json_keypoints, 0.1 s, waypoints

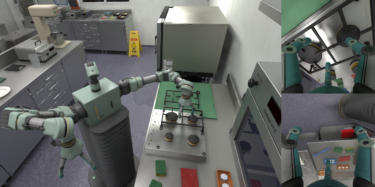R 417 -346 352, 0 0 -100, 0 100 0, 142, tips 0 -82 147, 71 41 147, -71 41 147. L 447 455 149, 0 2 -100, 81 58 1, 100, tips 0 58 147, 50 -29 147, -51 -29 146. Base. Camera 969 -428 1080, -60 53 -60, 68 73 -5
{"right": {"points": [416.7, -346.0, 472.3, 416.5, -426.9, 352.2, 416.7, -264.8, 352.4], "thumb": [0.0, -81.8, 146.7], "index": [70.7, 40.8, 146.7], "middle": [-70.7, 40.8, 146.7]}, "left": {"points": [447.0, 452.7, 269.1, 495.7, 489.8, 149.6, 397.7, 420.0, 148.6], "thumb": [0.0, 58.3, 146.6], "index": [50.0, -28.7, 146.6], "middle": [-50.6, -29.4, 146.3]}, "base": [0.0, 0.0, 0.000]}

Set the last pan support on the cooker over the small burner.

{"right": {"points": [415.9, -345.2, 472.7, 415.9, -426.1, 352.6, 416.0, -264.0, 352.8]}, "left": {"points": [414.2, 496.8, 283.8, 462.8, 534.3, 164.2, 364.4, 463.9, 163.4], "thumb": [0.0, 57.7, 146.6], "index": [50.5, -28.8, 146.9], "middle": [-50.7, -29.4, 146.5]}, "base": [-0.1, 0.1, 0.000]}
